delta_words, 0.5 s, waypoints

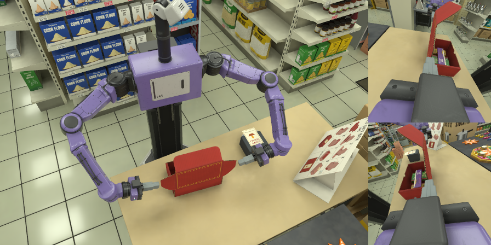R -143 1205 632, 93 26 27, 28 0 -96, 0. L 255 1205 749, -93 26 -27, -28 0 96, 0. Base. Camera 2181, -1 77 64, 100 1 0

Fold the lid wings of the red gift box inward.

R right 11 up 1 away 12 tipaway 0 open 3 L left 16 up 1 away 4 tipaway 0 open 1 B500500500
